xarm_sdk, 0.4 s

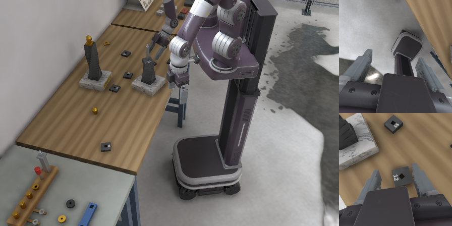R 343 -277 76, 56 38 -73, 55 -83 0, 66. L 302 357 323, 1 0 -100, 29 -96 0, 94. Base. Camera 496 1361 1224, -11 -70 -71, -99 14 2
right.set_servo_cartesian([342.9, -277.3, 76.2, 180.0, -42.8, 33.7])
right.set_gripper_position(599)
left.set_servo_cartesian([301.8, 356.9, 322.9, 179.8, -0.4, 17.1])
left.set_gripper_position(850)
base.move(0.0, 0.0, 0.0)

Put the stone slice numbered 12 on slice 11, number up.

right.set_servo_cartesian([343.4, -290.8, 41.5, 179.8, -41.8, 37.6])
left.set_servo_cartesian([302.3, 357.2, 322.6, 179.9, -0.4, 17.1])
base.move(-0.1, 0.0, 0.0)
